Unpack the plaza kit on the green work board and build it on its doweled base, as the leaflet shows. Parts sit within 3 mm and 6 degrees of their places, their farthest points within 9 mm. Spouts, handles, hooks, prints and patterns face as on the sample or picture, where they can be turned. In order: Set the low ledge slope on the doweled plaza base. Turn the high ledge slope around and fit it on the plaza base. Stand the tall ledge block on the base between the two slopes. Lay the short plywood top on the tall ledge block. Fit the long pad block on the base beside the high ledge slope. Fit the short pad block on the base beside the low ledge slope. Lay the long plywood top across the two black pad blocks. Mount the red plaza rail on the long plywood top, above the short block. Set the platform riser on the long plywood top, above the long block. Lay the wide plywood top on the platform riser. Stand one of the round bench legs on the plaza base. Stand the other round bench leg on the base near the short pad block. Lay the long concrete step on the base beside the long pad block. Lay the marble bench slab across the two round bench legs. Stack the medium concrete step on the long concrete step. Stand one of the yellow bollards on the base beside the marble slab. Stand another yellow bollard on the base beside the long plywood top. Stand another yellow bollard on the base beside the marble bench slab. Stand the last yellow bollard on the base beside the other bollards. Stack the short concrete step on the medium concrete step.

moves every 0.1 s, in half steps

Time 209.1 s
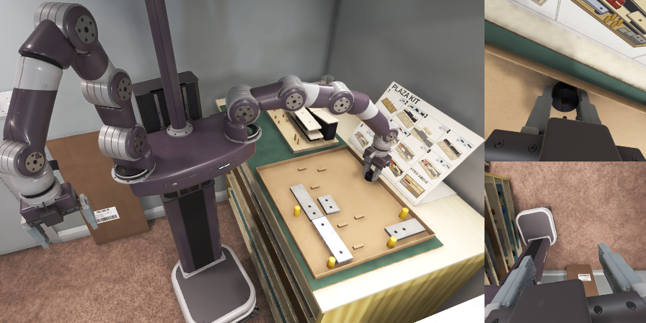C542 R397646353500600501412500452094e411546405 L632723475500600500552500415037e575625469

hold
hold
hold
L496498499
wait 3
L498488500
L498474500
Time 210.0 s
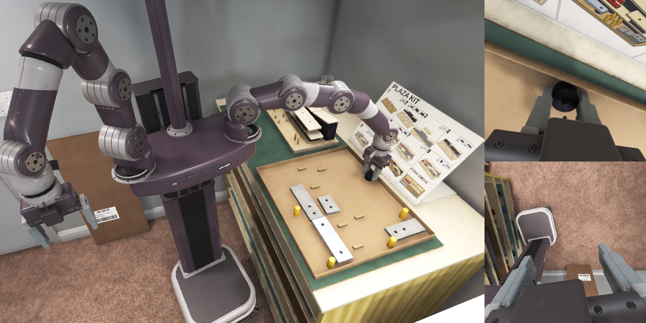C542 R397646353500600501412500452094e411546405 L632722475501600500552500415037e575624469

L498456500
L496446499
L496450499
L496464499
hold
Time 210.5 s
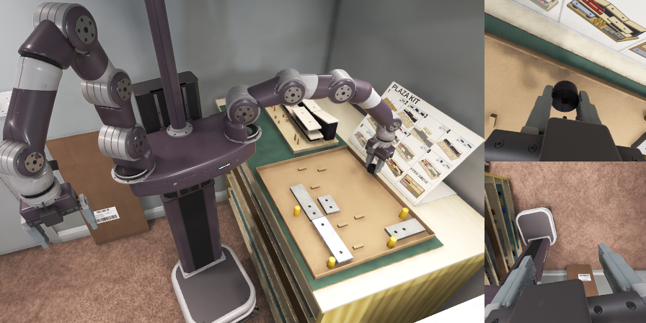C542 R396646353500600501412501452094e411546405 L631711475501600500552500415037e575614469

L498494500
hold
hold
B499500500
B492501500
